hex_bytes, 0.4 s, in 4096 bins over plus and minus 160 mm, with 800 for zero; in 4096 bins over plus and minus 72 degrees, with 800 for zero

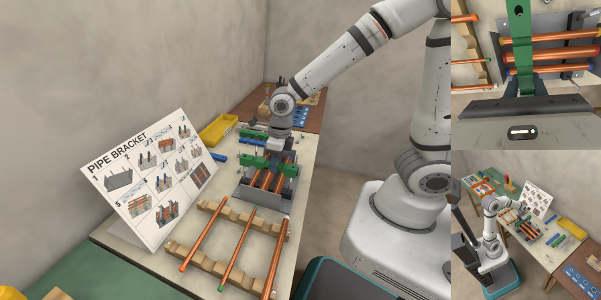R 151 427 554, 0 100 0, 42 0 91, 30. Base. Camera 558, -2 54 84, 100 4 0

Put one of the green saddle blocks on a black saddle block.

80A7F488C7EC7FF80EFF7800800800
